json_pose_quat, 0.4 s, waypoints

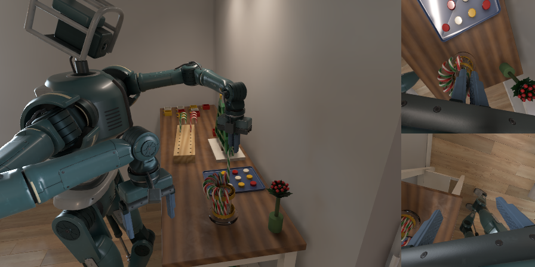R 301 -344 240, 0 0 -100, -77 -64 0, 96. L 518 22 250, 0 0 -100, 89 -46 1, 8. Base. Camera 458 -819 679, -6 91 -40, 100 6 -3
{"right": {"position": [0.301, -0.344, 0.240], "rotation": [0.001, -0.906, 0.423, -0.002], "gripper": 0.096}, "left": {"position": [0.518, 0.022, 0.250], "rotation": [0.002, 0.855, 0.519, 0.001], "gripper": 0.008}, "base": [0.000, 0.000, 0.000]}

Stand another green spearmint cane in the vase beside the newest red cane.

{"right": {"position": [0.302, -0.345, 0.240]}, "left": {"position": [0.518, 0.023, 0.186], "gripper": 0.006}}
